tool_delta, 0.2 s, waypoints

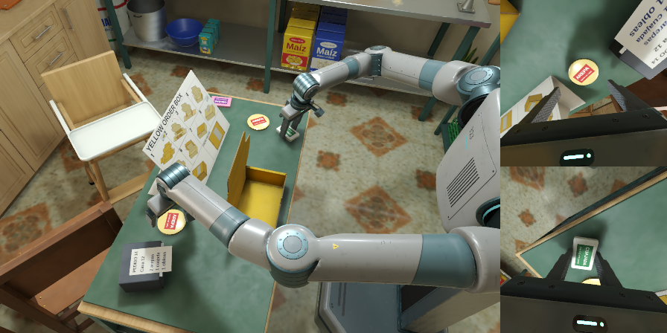R 175 973 941, -11 98 13, -76 0 -65, 55. L -231 908 531, -25 94 24, -69 0 -72, 118. Base. Camera 1004, 2 79 61, 100 -2 0

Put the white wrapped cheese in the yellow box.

R511527464499500494497
